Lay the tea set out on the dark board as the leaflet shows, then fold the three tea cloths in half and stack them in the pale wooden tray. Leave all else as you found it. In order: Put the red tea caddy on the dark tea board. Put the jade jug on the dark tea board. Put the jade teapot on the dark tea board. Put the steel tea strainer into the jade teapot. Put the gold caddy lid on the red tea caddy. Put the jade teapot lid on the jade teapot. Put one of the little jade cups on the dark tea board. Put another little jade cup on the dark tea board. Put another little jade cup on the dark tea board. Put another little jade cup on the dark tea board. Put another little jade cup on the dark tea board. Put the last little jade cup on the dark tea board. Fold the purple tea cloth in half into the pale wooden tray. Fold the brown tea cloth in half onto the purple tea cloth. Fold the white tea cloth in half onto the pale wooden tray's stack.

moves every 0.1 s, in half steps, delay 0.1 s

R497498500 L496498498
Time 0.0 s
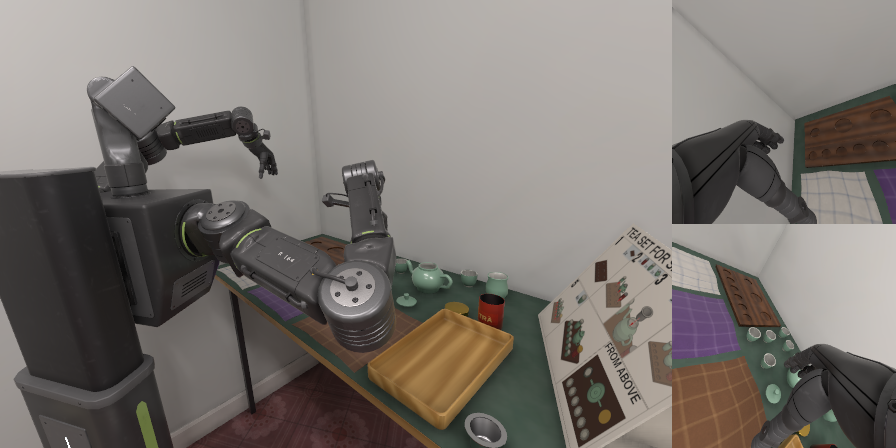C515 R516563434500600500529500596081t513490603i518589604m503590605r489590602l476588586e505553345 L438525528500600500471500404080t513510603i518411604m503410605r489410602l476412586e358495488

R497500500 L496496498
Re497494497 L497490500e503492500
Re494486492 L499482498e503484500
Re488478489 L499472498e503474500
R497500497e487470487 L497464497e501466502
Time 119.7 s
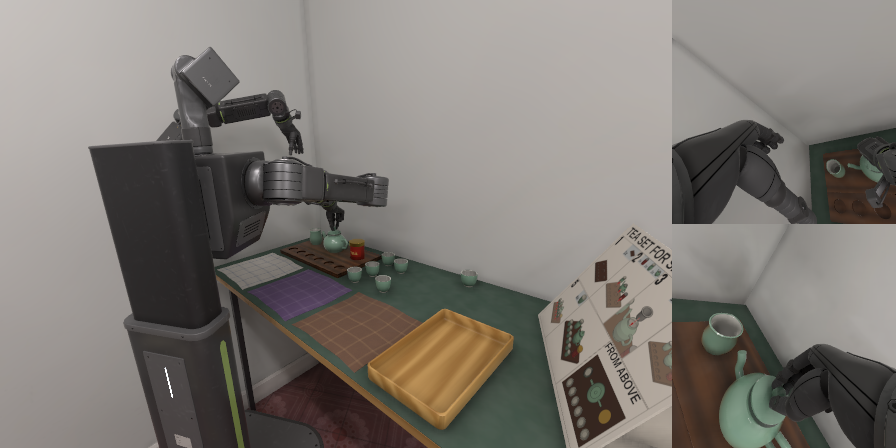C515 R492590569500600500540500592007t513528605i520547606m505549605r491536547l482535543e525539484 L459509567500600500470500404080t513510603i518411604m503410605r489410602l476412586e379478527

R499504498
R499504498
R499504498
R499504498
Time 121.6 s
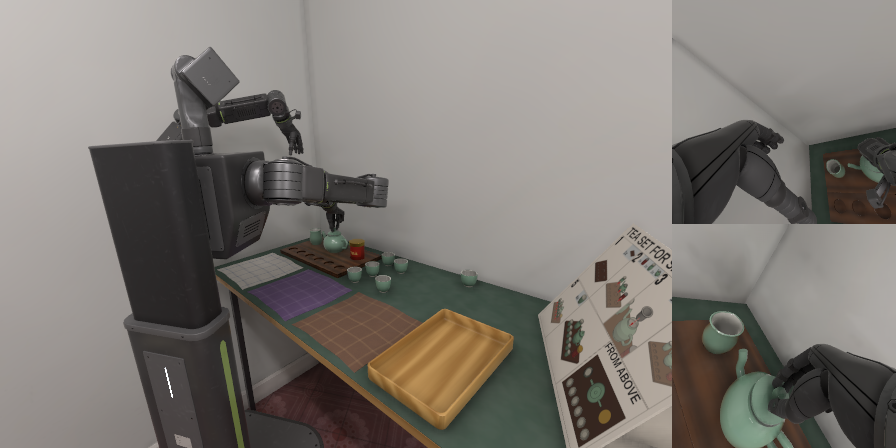C515 R492591568500600500540500592015t512524605i521551606m505553605r491536547l482535543e525539484 L459509567500600500470500404080t513510603i518411604m503410605r489410602l476412586e379478527

Rr500500504
Rt500497500m500503500r500500502
Rt500499500r500500502l500500501
Rl500500501
Rl500500501
Rr500500502l500500501
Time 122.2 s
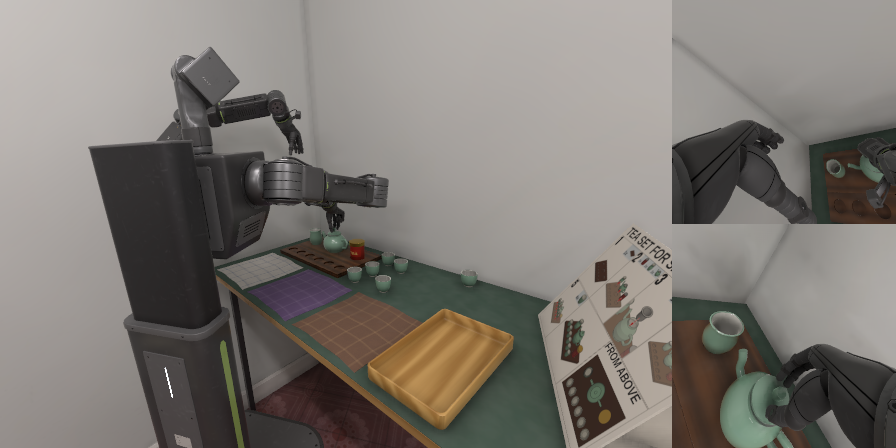C515 R492591568500600500540500592030t512518604i520561605m505561605r491534553l481534548e525539484 L459509567500600500470500404080t513510603i518411604m503410605r489410602l476412586e379478527

Rl500500501
Rr500500502l500500501
hold
Rl501500501
Rt500497500i500503500m500503500
R497496497t500491500i500508500m500508500
R497490497t500486500i500513500m500513500l500499501
R499484498t500484500i500516500m500516500
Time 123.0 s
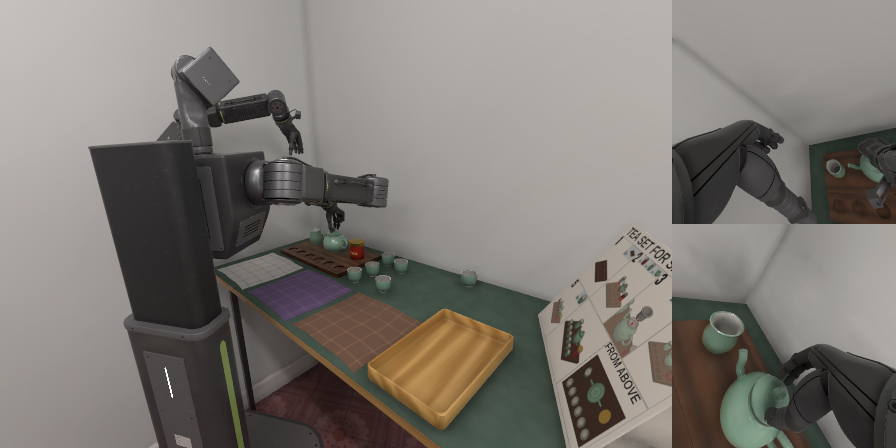C515 R492590568500600500540500592040t512513604i520566605m505566605r491534555l482534549e525539484 L459509567500600500470500404080t513510603i518411604m503410605r489410602l476412586e379478527

R499478498
R499474498
R499472498
R499476498
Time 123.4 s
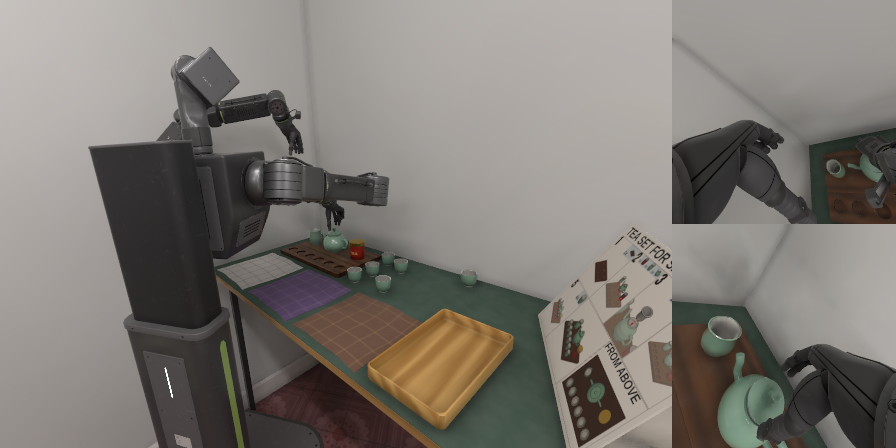C515 R492587568500600500540500592067t512500604i520580605m505579605r491534555l482533550e525538484 L459509567500600500470500404080t513510603i518411604m503410605r489410602l476412586e379478527

R499482498
R499488498
hold
hold
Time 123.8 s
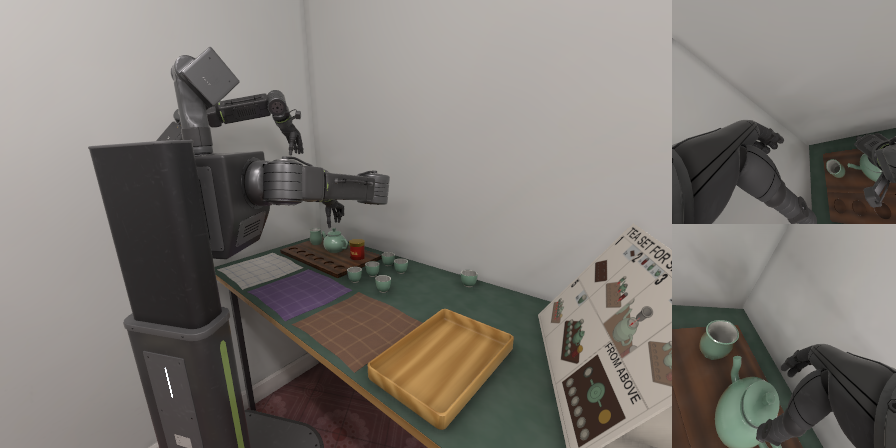C515 R492584568500600500540500592068t512499604i520580605m505580605r491534555l482533550e525537484 L459509567500600500470500404080t513510603i518411604m503410605r489410602l476412586e379478527

hold
R500498487t501501500i500499500m500499500e506492495
R501498473e514486489
R506500454e525478477
R510502434
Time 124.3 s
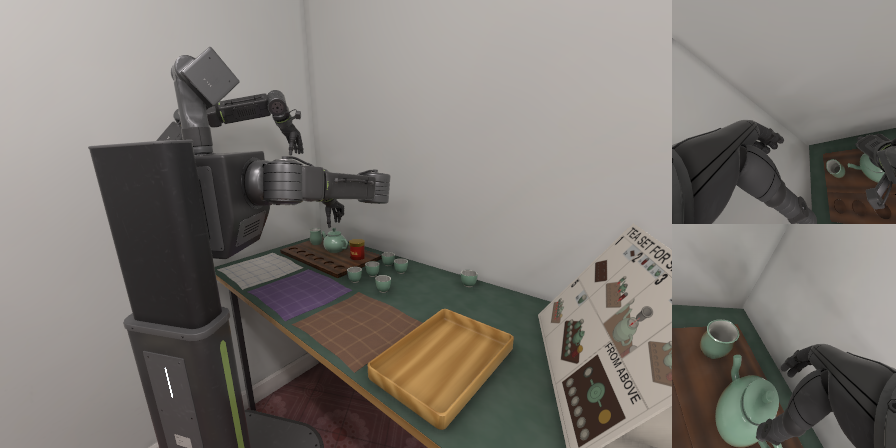C515 R492584567500600500540500592067t513500604i520579605m505579605r491534555l482533550e526535483 L459509567500600500470500404080t513510603i518411604m503410605r489410602l476412586e379478527

R514504413e542478450
R515504399497498500500e547478438
R519508391e550484425
R522510388e546490420
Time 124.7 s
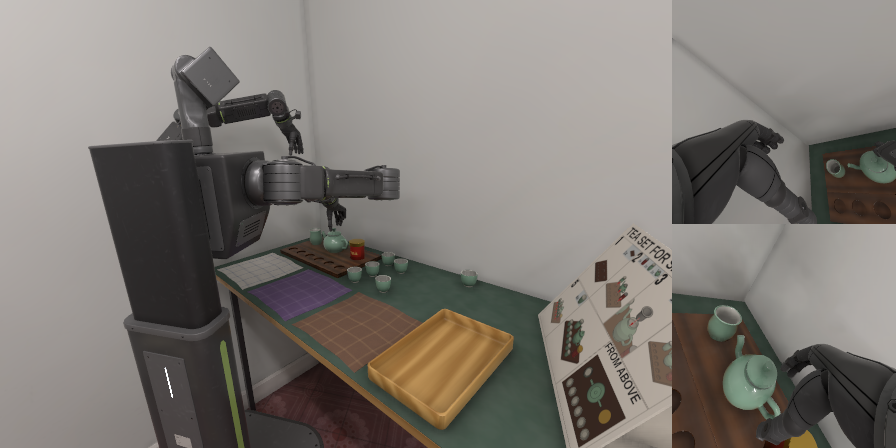C515 R494585554500600501540499592066t513500604i520579605m505579605r491534555l482533550e533532474 L460509567500600500470500404080t513510603i518411604m503410605r489410602l476412586e379478527

R526516387
R529518390
R531522391
R533526392
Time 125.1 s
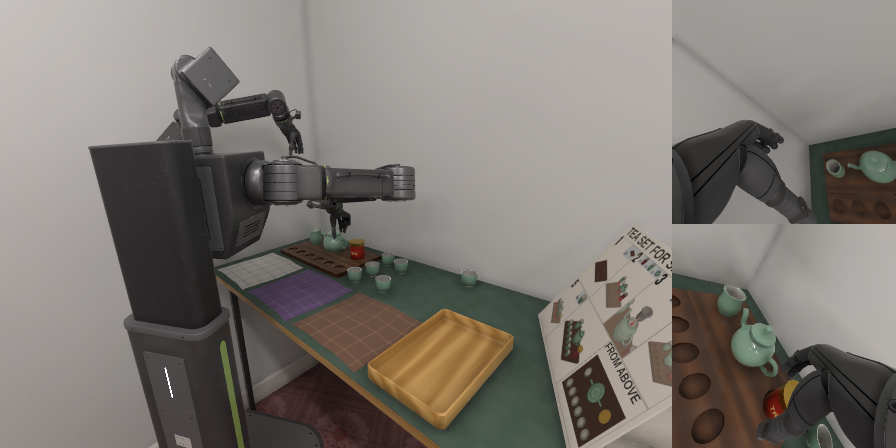C515 R498587536500600500540500592066t513500604i520579605m505579605r491534555l482533550e541531460 L460509567500600500470500404080t513510603i518411604m503410605r489410602l476412586e379478527

R536528393
R534530394
R534528394
R534528397
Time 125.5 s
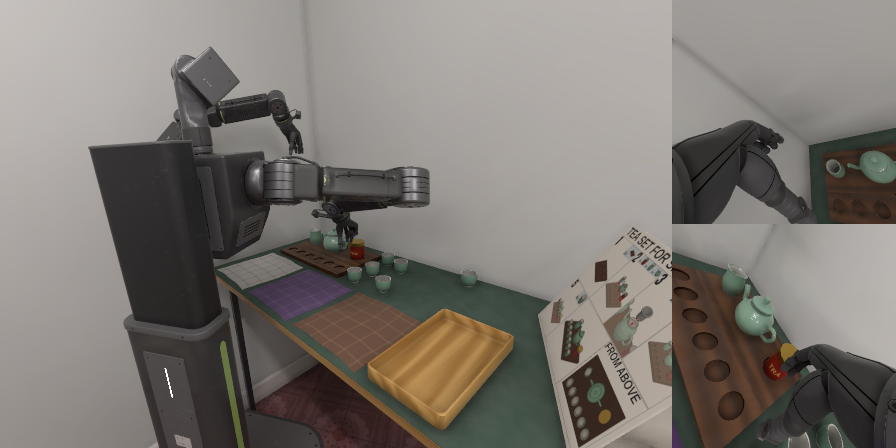C515 R503592518500600500539500592066t513500604i520579605m505579605r491534555l482533550e545531442 L460509567500600500470500404080t513510603i518411604m503410605r489410602l476412586e379478527

R530530408
R523534424
R514536452
R505534475
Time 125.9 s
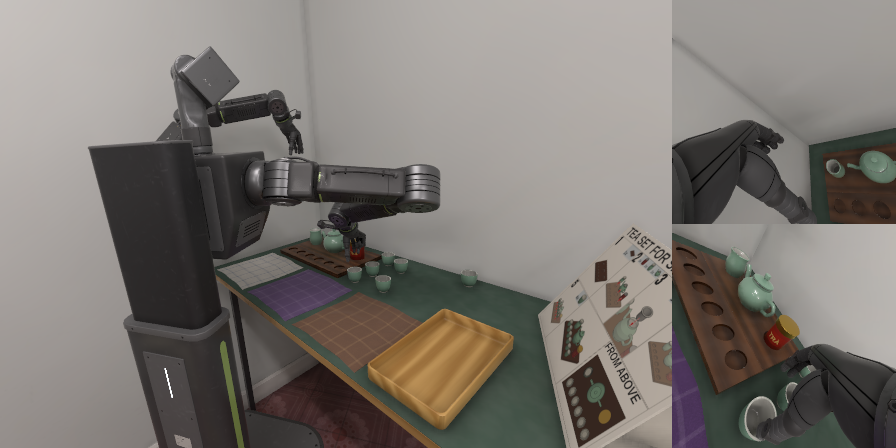C515 R509597502500600500539500592066t513500604i520579605m505579605r491534555l482533550e545529425 L460509567500600500470500404080t513510603i518411604m503410605r489410602l476412586e379478527

R501522492
hold
hold
hold
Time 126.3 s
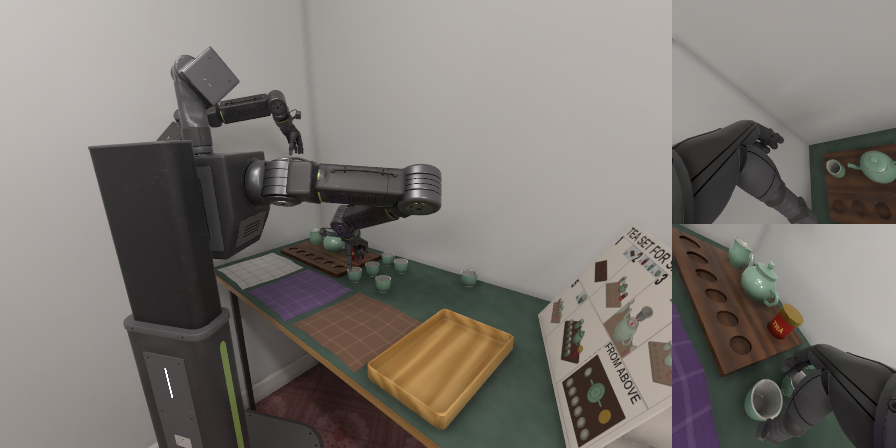C515 R509602499500600500539500592066t513500604i520579605m505579605r491534555l482533550e545529423 L460509567500600500470500404080t513510603i518411604m503410605r489410602l476412586e379478528

R499502498
R497506500
R497514500
R497520500500502500500
R497526497
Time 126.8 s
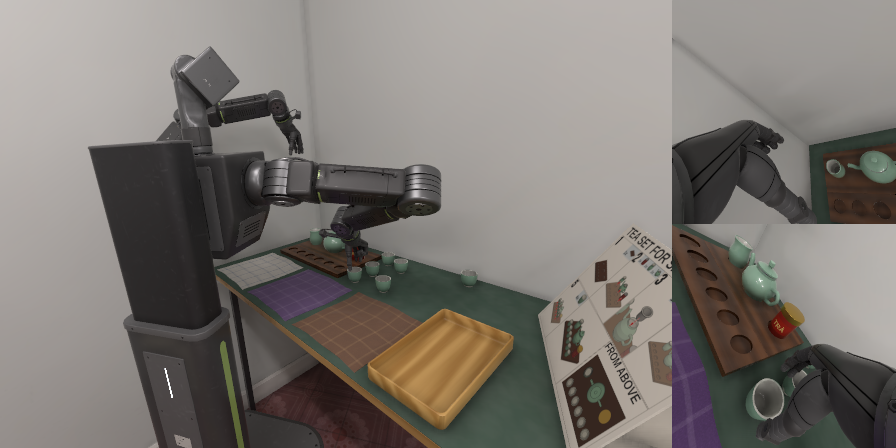C515 R509603499500600499539500592066t513500604i520579605m505579605r491534555l482533550e545529424 L460509567500600500470500404080t513510603i518411604m503410605r489410602l476412586e379478527

R497528497
R497528497
R497526500
R497520500
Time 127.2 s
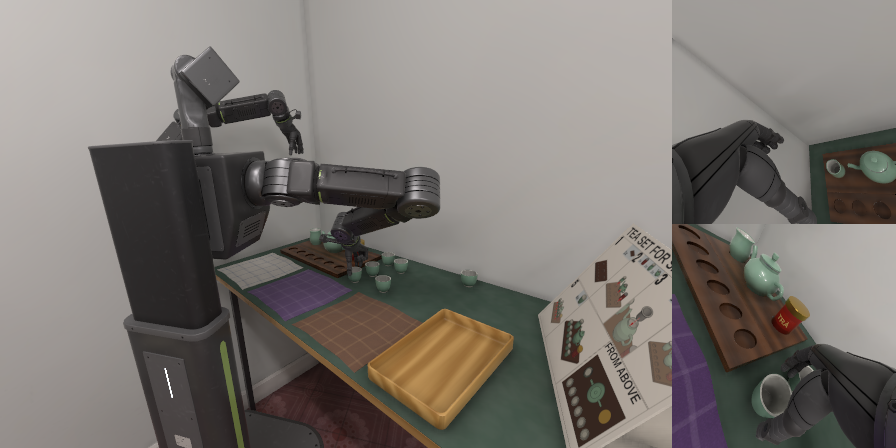C515 R509607499500600499540501592066t513500604i520579605m505579605r491534555l482533550e545531426 L460509567500600500470500404080t513510603i518411604m503410605r489410602l476412586e379478527

R497512500
R499506498
R499502498
hold
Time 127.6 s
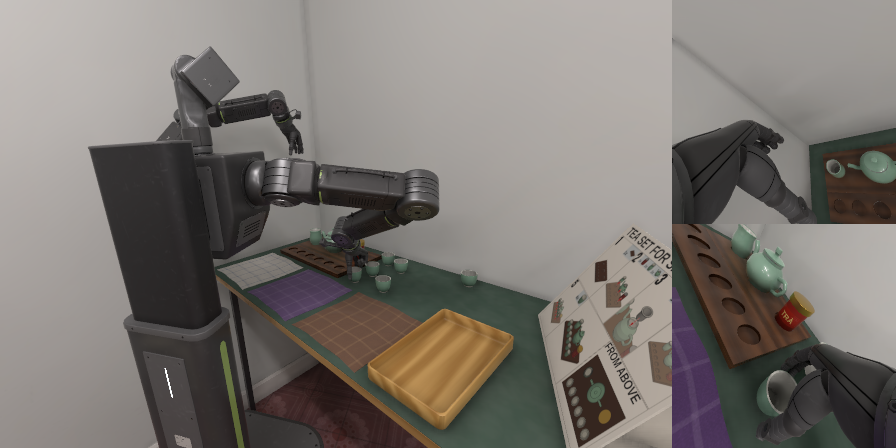C515 R509610499500600499540500592066t513500604i520579605m505579605r491534555l482533550e545533427 L460509567500600500470500404080t513510603i518411604m503410605r489410602l476412586e379478527

hold
Rt500504500i500496500m500497500
Rt500506500i500494500m500495500
Rt500506500i500494500m500495500
Rt500506500i500494500m500495500
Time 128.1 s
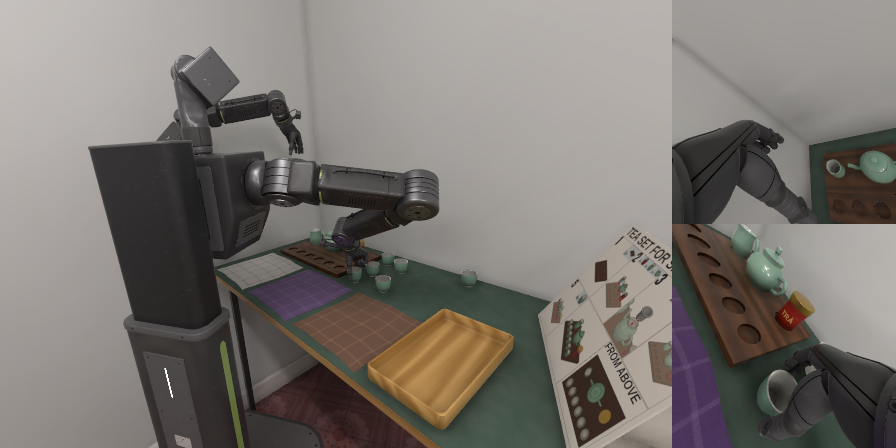C515 R509611499500600499540500592058t513504604i520574605m505575605r491534555l482533550e545533427 L460509567500600500470500404080t513510603i518411604m503410605r489410602l476412586e379478527

Rt500505500i500494500m500495500
Rt500505500i500495500m500495500
Rt500505500i500495500m500495500
Rt500505500i500495500m500495500
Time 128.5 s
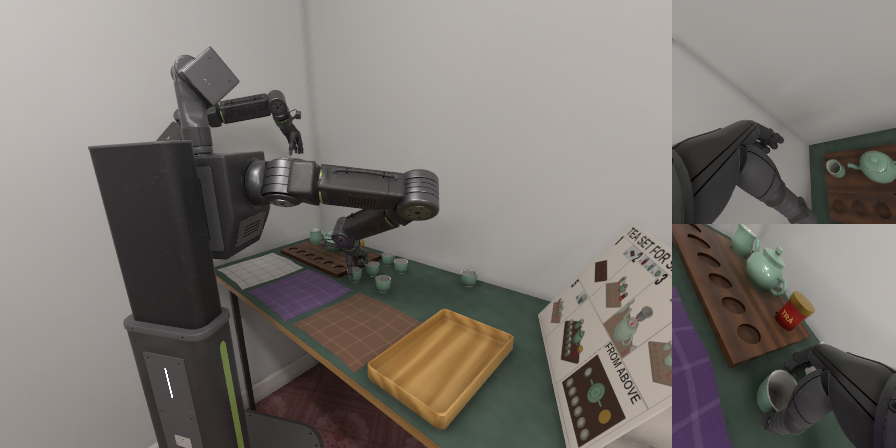C515 R509611499500600499540500592046t513510604i520568605m505569605r491534555l482533550e545533427 L460509567500600500470500404080t513510603i518411604m503410605r489410602l476412586e379478527

Rt499500500i500498500m500495500
Ri500501500m500495500
Rt500503500i500499500m500499500
Rt501510499i500496500m500498499r500500499l501500499
Rt501513499i500494500m500497499r500500497l501500498
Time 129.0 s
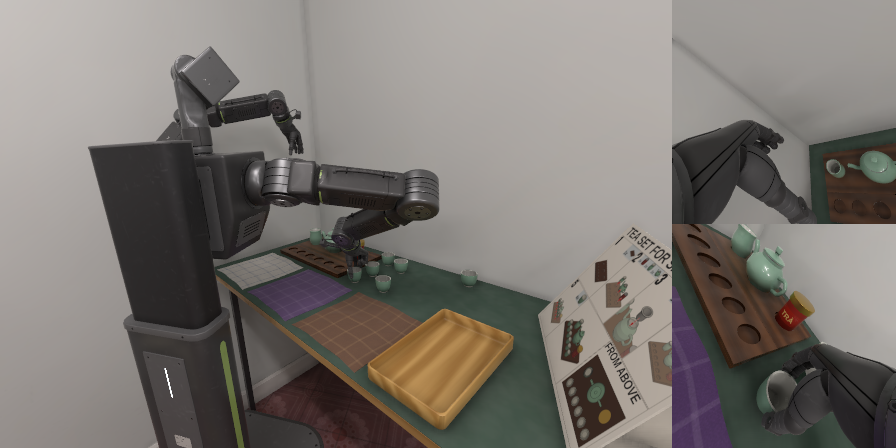C515 R509611499500600499540500592043t513510604i520566605m505566606r491534555l482533550e545533427 L460509567500600500470500404080t513510603i518411604m503410605r489410602l476412586e379478527

Rm500496499
Rt501511499i499494499m500494499l501500498
Rr500500498l501500498
Rr500500498
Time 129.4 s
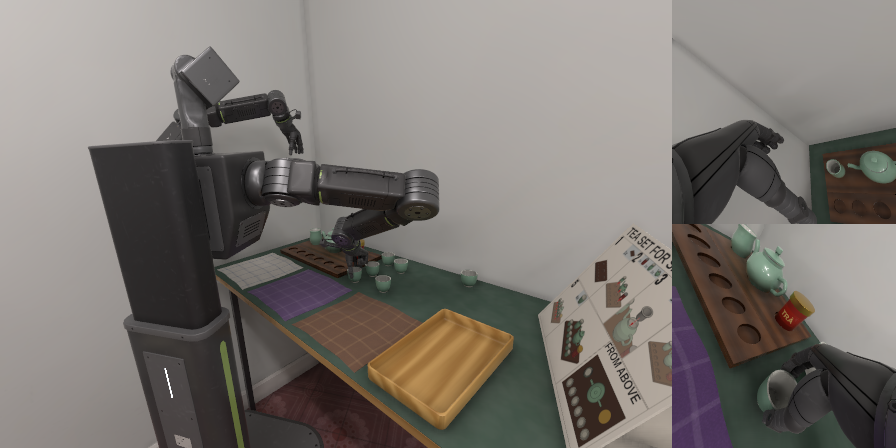C515 R509611499500600499540500592041t513513604i520566606m505566605r492534553l483533548e545533427 L460509567500600500470500404080t513510603i518411604m503410605r489410602l476412586e379478527

Rr500500498l500500498
hold
R497492500r500500498l500500498
R496480498
R496462501
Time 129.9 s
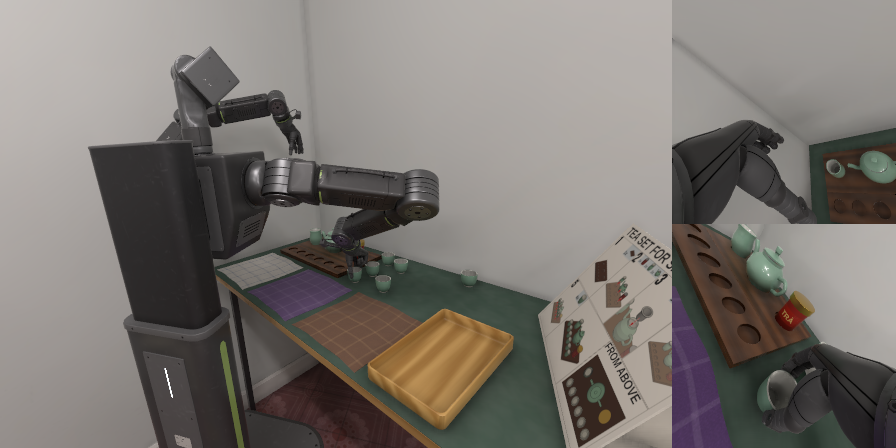C515 R509610499500600499540501592041t513512605i520565605m505565605r492534550l482533545e545533427 L460509567500600500470500404080t513510603i518411604m503410605r489410602l476412586e379478527

R493442504r500501498l500501499
R479438522
R457448549501498502500
R436468574e496524602
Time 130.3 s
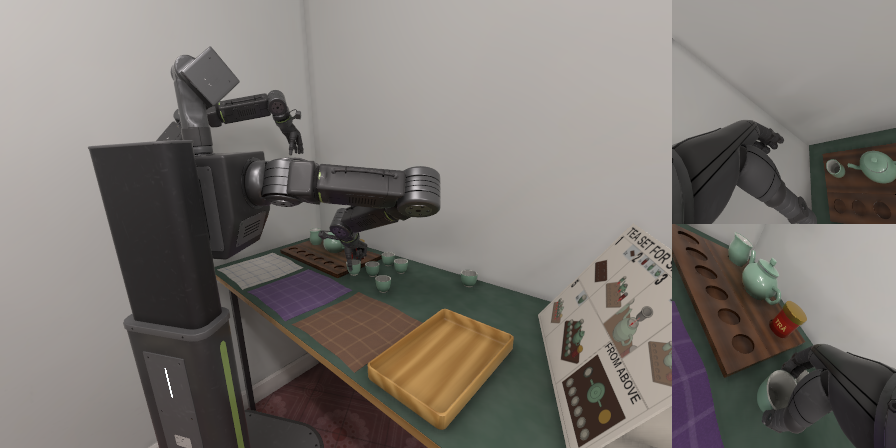C515 R508603501500600500540500591041t513512605i520565605m505565605r492534548l482534544e545530425 L460509567500600500470500404080t513510603i518411604m503410605r489410602l476412586e379478527

R424486587500496500500e490530628
R420494592
R419498593502496499500
R419500593502496499500
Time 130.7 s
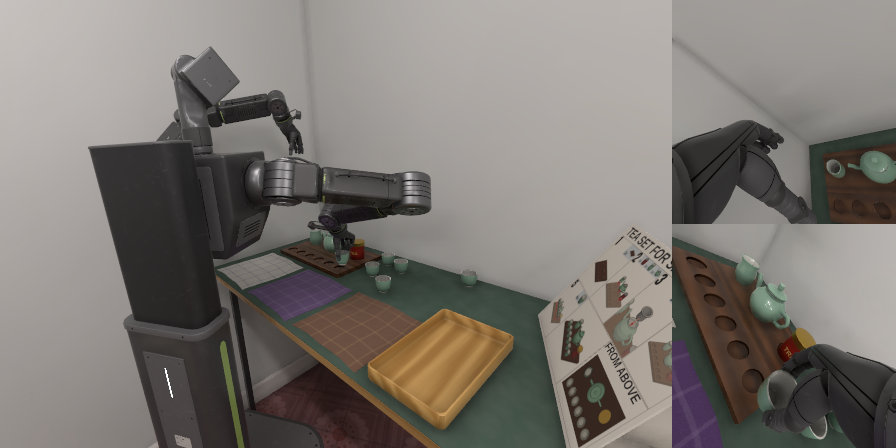C515 R498599514500600499539501592041t513512605i520565605m505565605r492535548l482534544e544535444 L460509567500600500471500404080t513510603i518411604m503410605r489410602l476412586e379478527

R418500592502496499500
R416500593500496500500e445510621
R416500593501496502500e438486622
R417500595503494500500e430462623
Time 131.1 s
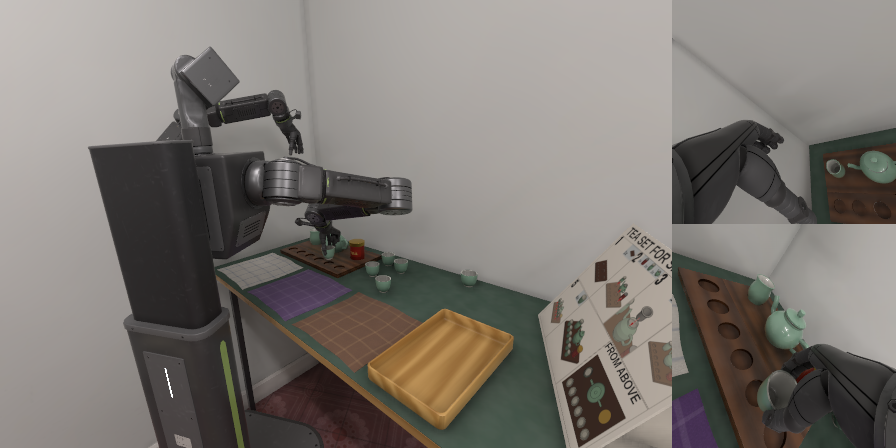C515 R485600530500600499537501593041t513512605i520565605m505565605r492535548l482534544e537540465 L460509567500600500470500404080t513510603i518411604m503410605r489410602l476412586e379478527

R419498593e423462614
R418498592502494499500e421472599
R419498591e414492587
R418500592501496502500e410504577
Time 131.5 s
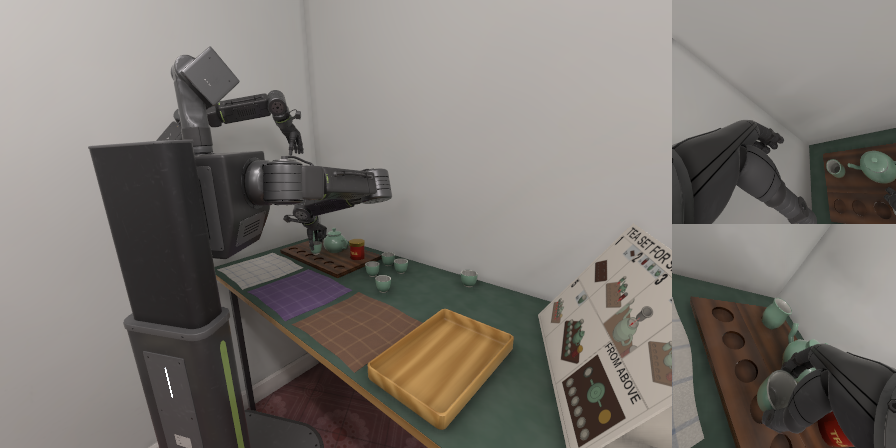C515 R472600547500600500534500594041t513512605i520565605m505565605r492535548l482534544e525534485 L459509567500600500471500404080t513510603i518411604m503410605r489410602l476412586e379478527

R418500592501496502500e410508567
R418500592503494500500e403512562
R419500591e401510556
R423500585503496500500
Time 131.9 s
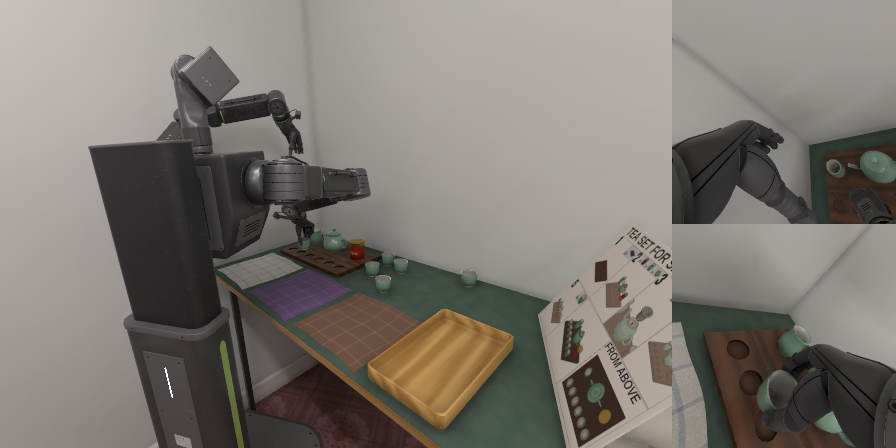C515 R458600563500600499532501595041t513512605i520565605m505565605r492535548l482534544e510535497 L459509567500600500471500404080t513510603i518411604m503410605r489410602l476412586e379478527

R432502577503496500500
R448510559
R468520537
R484522516
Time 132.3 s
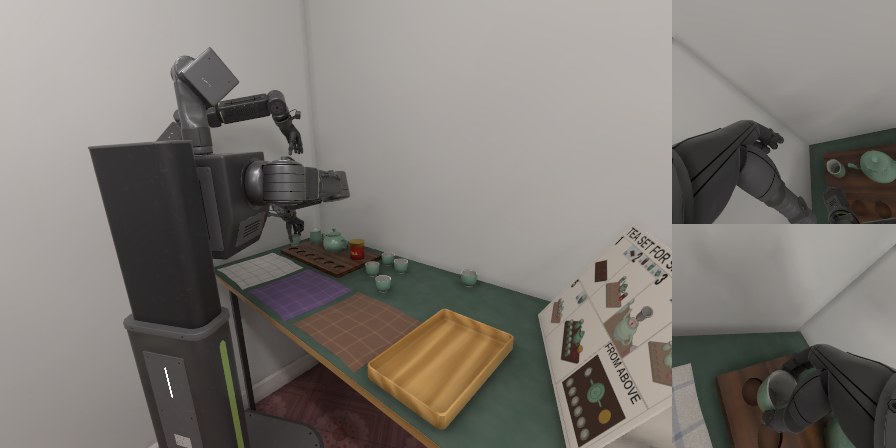C515 R447601576500600499530501595041t513512605i520565605m505565605r492535548l482534544e495537505 L459509567500600500471500404080t513510603i518411604m503410605r489410602l476412586e379478527

hold
R502506499
hold
hold
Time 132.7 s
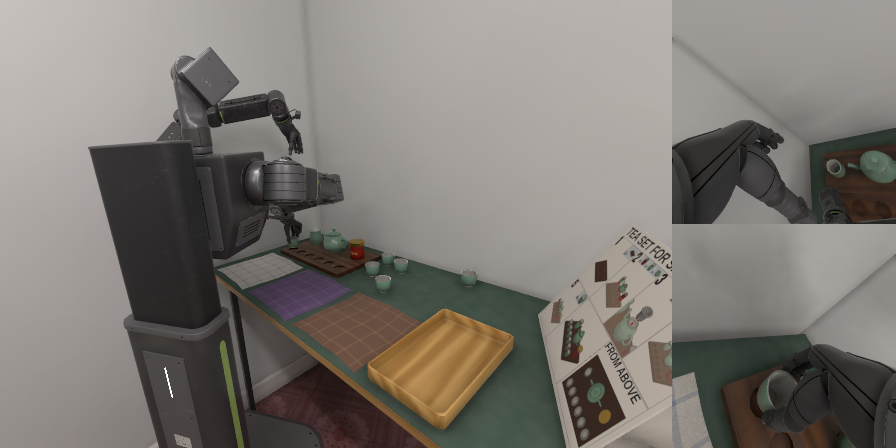C515 R445604579500600500529500596041t513512605i520565605m505565605r492535548l482534544e491539505 L459509567500600500470500404080t513510603i518411604m503410605r489410602l476412586e379478527

hold
hold
hold
R502498499
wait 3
R500500497
R500504497500498500500
R499508496
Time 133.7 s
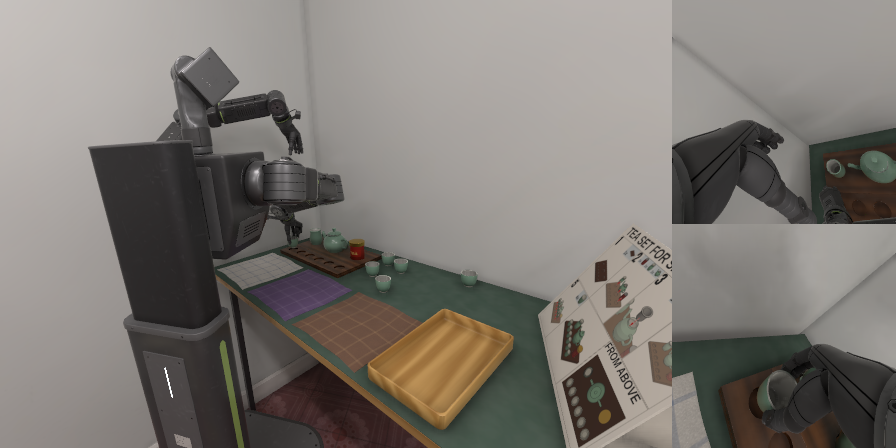C515 R445604579500600500529500596041t513512605i520565605m505565605r492535548l482534544e491539505 L459509567500600500470500404080t513510603i518411604m503410605r489410602l476412586e379478527

R499510496
R497512497
R497510497
R497508497
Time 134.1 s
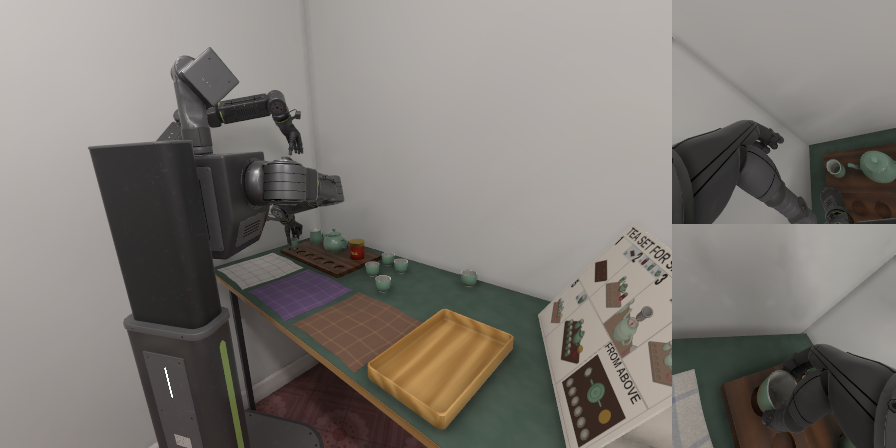C515 R445606579500600500529500596041t513512605i520565605m505565605r492535548l482534544e491540505 L459509567500600500470500404080t513510603i518411604m503410605r489410602l476412586e379478527

R500506497
R500504497
R500504497
R500504497
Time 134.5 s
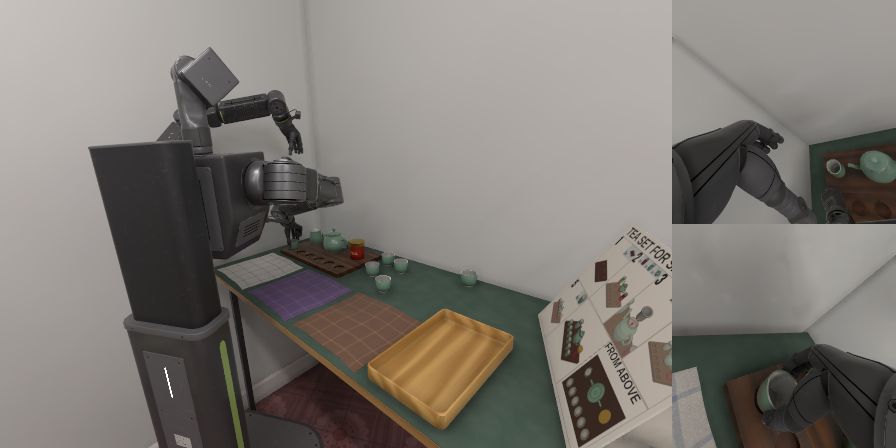C515 R445608579500600500529500596041t513512605i520565605m505565605r492535548l482534544e491541505 L459509567500600500470500404080t513510603i518411604m503410605r489410602l476412586e379478527

R499504498
R499504498
R499504498
R500506497
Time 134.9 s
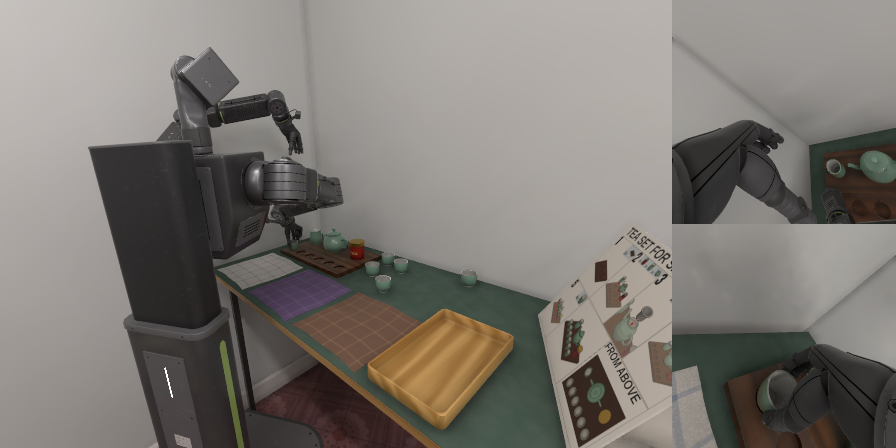C515 R445608579500600500529500596040t513512605i520565605m505565605r492535548l482534544e490542505 L459509567500600500470500404080t513510603i518411604m503410605r489410602l476412586e379478527

R500498497
hold
hold
Rt500512498r500501499l500501499
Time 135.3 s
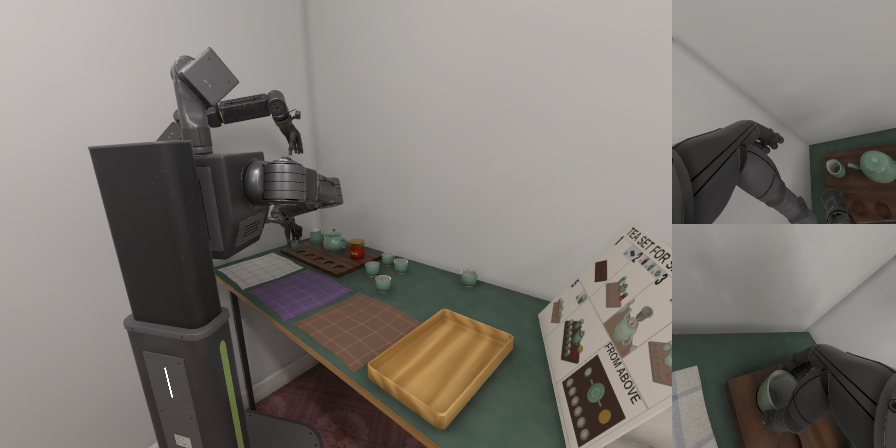C515 R445608579500600500529500596040t513512605i520565605m505565605r492535548l482534544e490542505 L459509567500600500470500404080t513510603i518411604m503410605r489410602l476412586e379478527

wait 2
Rt500506500i500497500m500497500
Rt500501500i500499500m500499500
Rt500499500i500501500m500501500r500499500l500499501
Rt500499500i500502500m500502500
Rt500498500i500502500m500502500
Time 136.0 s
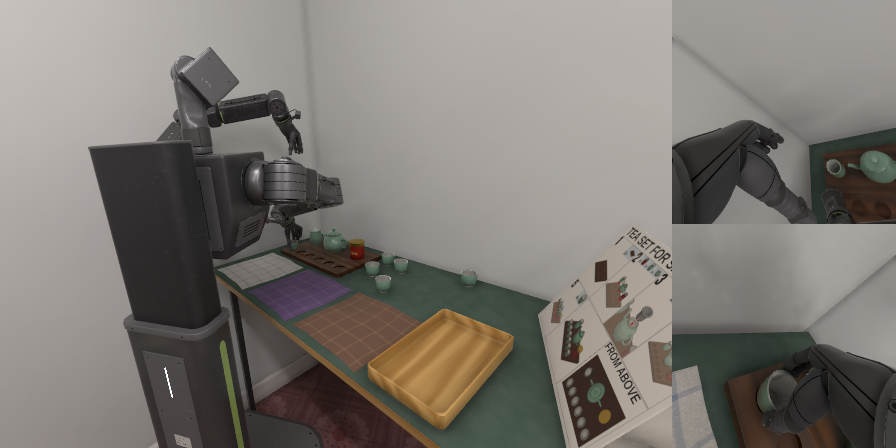C515 R445608578500600500529500596044t513511605i520567605m505567606r492535547l482534543e491542505 L459509567500600500470500404080t513510603i518411604m503410605r489410602l476412586e379478527

Rt500497500i500503500m500503500
Rt500493500i500508500m500508500r500500502l500500501
Rt500491500i500509500m500510500r500500504l500500503
Rt500493500i500507500r500499504
Rl501499504
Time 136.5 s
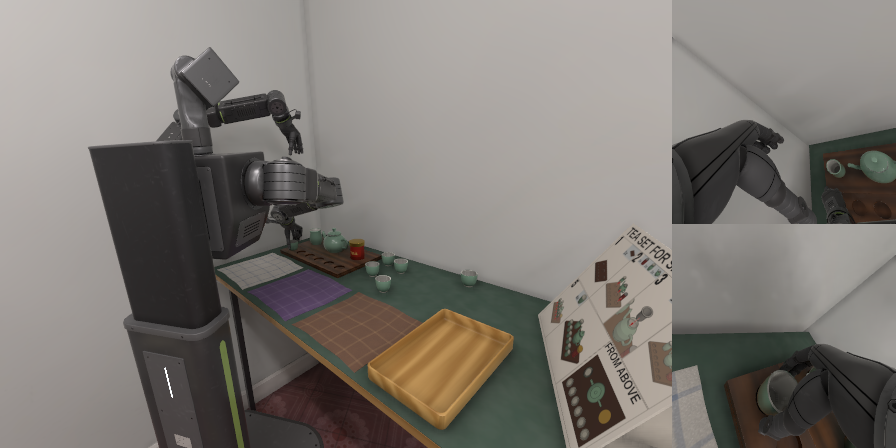C515 R445608578500600500529500596062t513502605i520576605m505577606r492534551l481534546e491542505 L459509567500600500470500404080t513510603i518411604m503410605r489410602l476412586e379478527

Rt500499500r500500502l501499503
Rr500500502l501499503
hold
Rr500500502l500500501
hold
Rr500500502
hold
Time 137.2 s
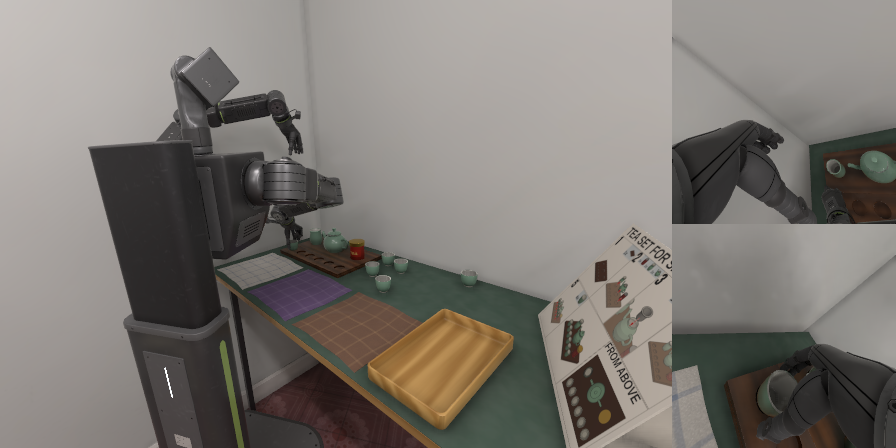C515 R445608578500600500529500596064t513501605i520577605m505578605r492534555l482532550e491542505 L459509567500600500470500404080t513510603i518411604m503410605r489410602l476412586e379478527

hold
R499486498t500499500i500502500m500501500
R500472497
R503450495i500501500
R509438490
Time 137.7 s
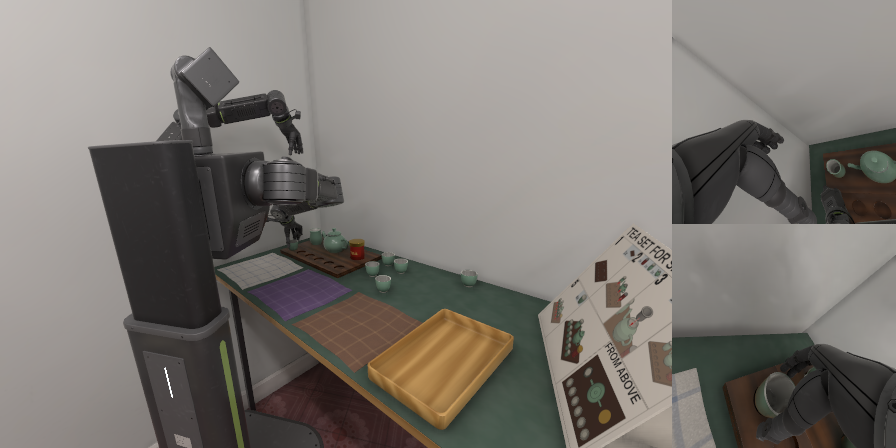C515 R445604578500600500529500596066t512500605i520579605m505579605r492534555l482532550e492540505 L459509567500600500470500404080t513510603i518411604m503410605r489410602l476412586e379478527

R532446466498502501500
R555462441498506501500e576474476
R573480422500508500500e591480463
R582490414500508500500e590474459
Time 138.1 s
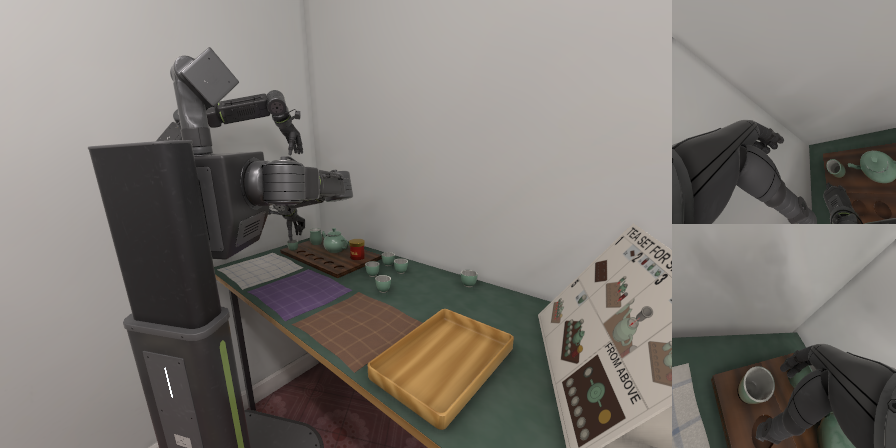C515 R450598573500600500530500595066t512500605i520579605m505579605r492534555l482532550e499536503 L459509567500600500470500404080t513510603i518411604m503410605r489410602l476412586e379478527

R584496410497508500500e589464454
R584498410497510500500e583456452
R584500410497510500500e579454448
R584500410497510500500e574468441
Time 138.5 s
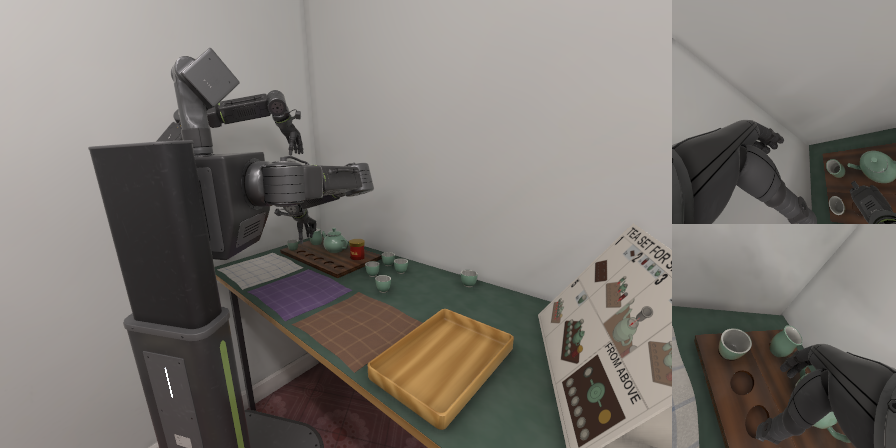C515 R464597558500600501535499594066t512500605i520579605m505579605r492534555l482532550e514531495 L459509567500600500470500404080t513510603i518411604m503410605r489410602l476412586e379478527

R584500407497510500500e577478430
R584500407497510500500e572490424
R582500408497510500500e572490417
R584498410497510500500
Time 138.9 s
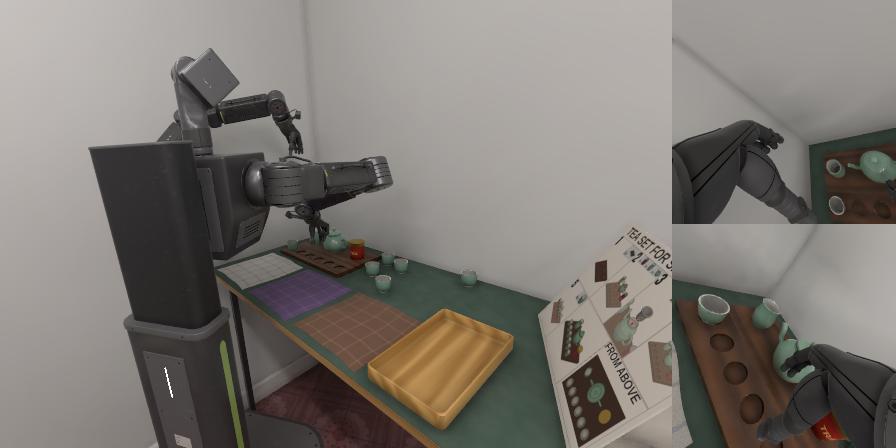C515 R478597543499600501540500592066t512500605i520579605m505579605r492534555l482532550e527526484 L459509567500600500470500404080t513510603i518411604m503410605r489410602l476412586e379479527

R584498410499510498500
R585500411499510498500
R587500414499512498500
R593502421497512500500
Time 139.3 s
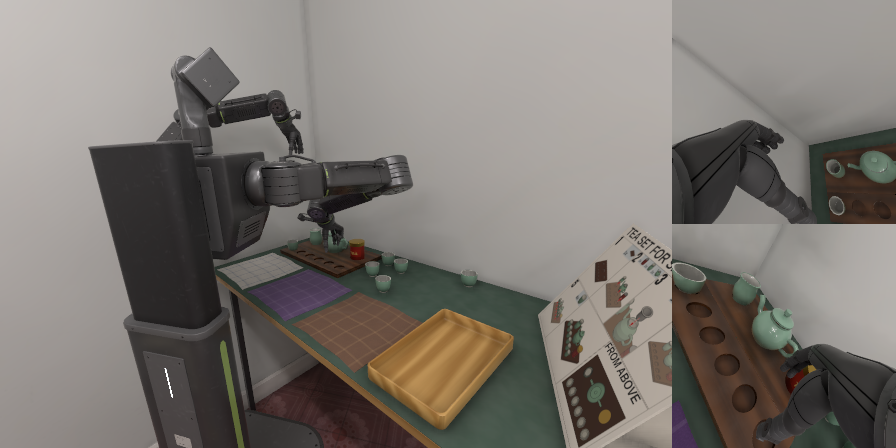C515 R493596526500600500546500589066t512500605i520579605m505579605r492534555l482532550e540526462 L460509567500600500470500404080t513510603i518411604m503410605r489410602l476412586e379478527

R597502429497510500500
R602502438500508500500
R607500450500508500500
R608502457500510500500
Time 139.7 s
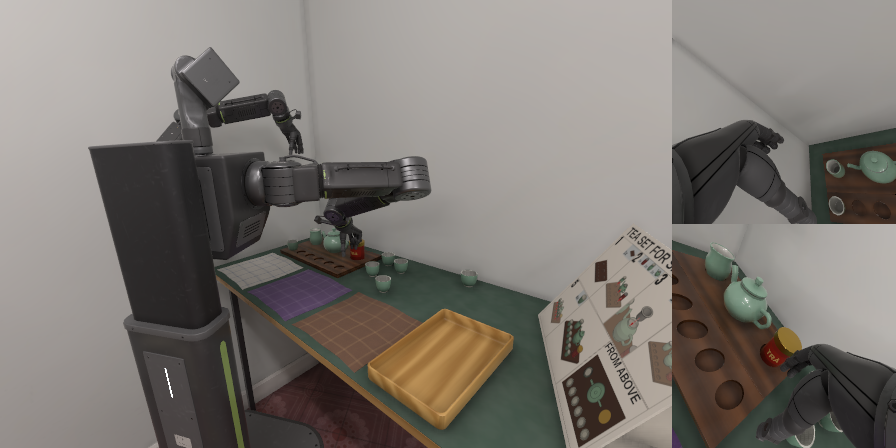C515 R508597516499600500550500587066t512500605i520579605m505579605r492534555l482532550e545526446 L460509567500600500470500404080t513510603i518411604m503410605r489410602l476412586e379478527

R598508465499510498500
R584516472499508498500
R554524481
R527526488
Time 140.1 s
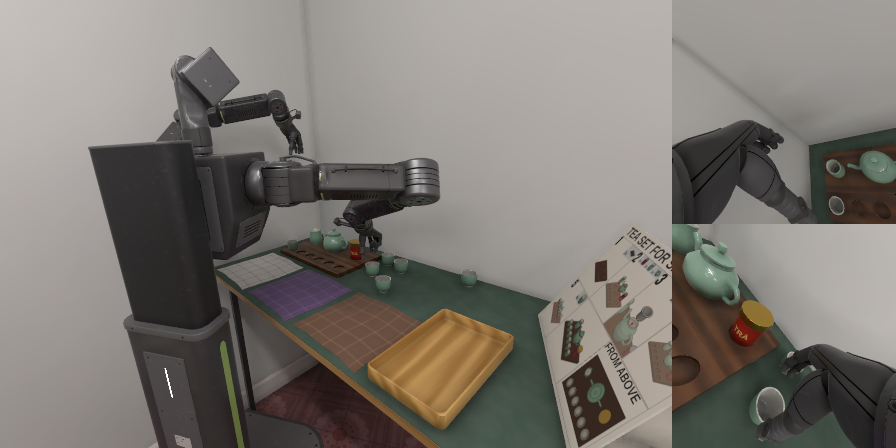C515 R524599510499600500554501584066t512500605i520579605m505579605r492534555l482532550e545526430 L460509567500600500470500404080t513510603i518411604m503410605r489410602l476412586e379478527

R508520494
hold
hold
R497500500
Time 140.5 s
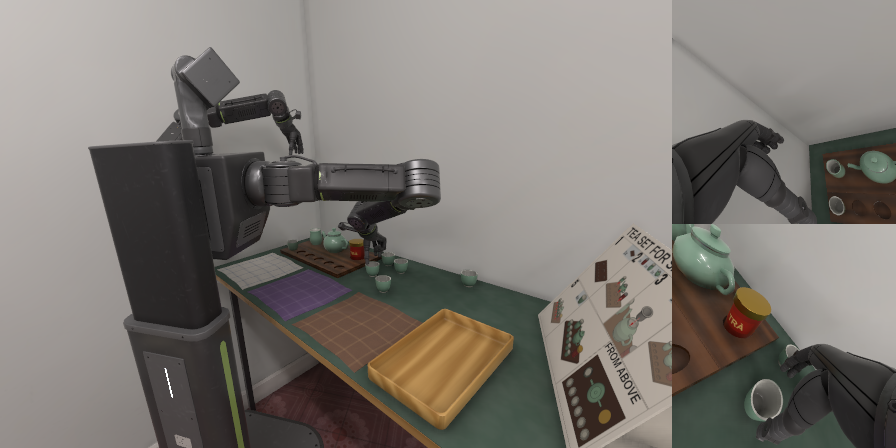C515 R526602509499600499555501584066t512500605i520579605m505579605r492534555l482532550e545526428 L460509567500600500470500404080t513510603i518411604m503410605r489410602l476412586e379478527

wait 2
R499502498
R499504498502502499500
R497510500
R496516498
